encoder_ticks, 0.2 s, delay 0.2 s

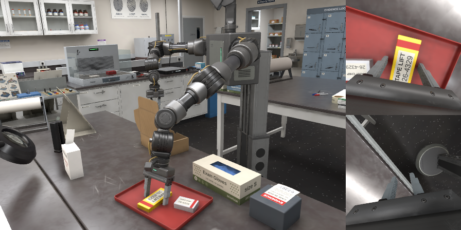R joints 92 35 -112 113 -70 -7 74, 461 -244 132, 0 0 -100, -100 -4 0, 34. L joints 74 42 -122 35 -42 15 -41, 603 625 20, 19 15 -97, 64 -77 0, 80. Torso joints 938. Base. Camera 709 1490 582, -20 -94 -28, -98 21 -4
3091,2442,770,3328,1254,1973,2889,34,2891,2523,662,2447,1568,2217,1578,80,938,0,0,2048

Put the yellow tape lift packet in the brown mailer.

3091,2443,770,3329,1254,1972,2889,34,2892,2525,663,2452,1567,2214,1578,48,938,0,0,2048
